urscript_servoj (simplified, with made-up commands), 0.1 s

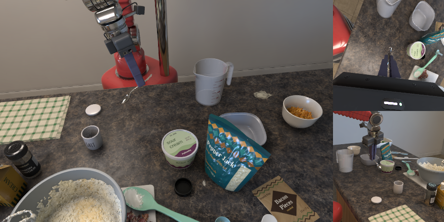R joints -44 -5 110 16 68 -112, 284 358 1088, -9 27 -96, 48 85 19, 7. Camera 686 828 1547, -53 -48 -70, -64 77 -5
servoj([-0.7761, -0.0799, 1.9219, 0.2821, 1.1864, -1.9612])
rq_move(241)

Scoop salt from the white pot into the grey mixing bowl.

servoj([-0.6195, 0.0207, 1.8237, 0.4176, 1.2547, -1.9751])
rq_move(255)
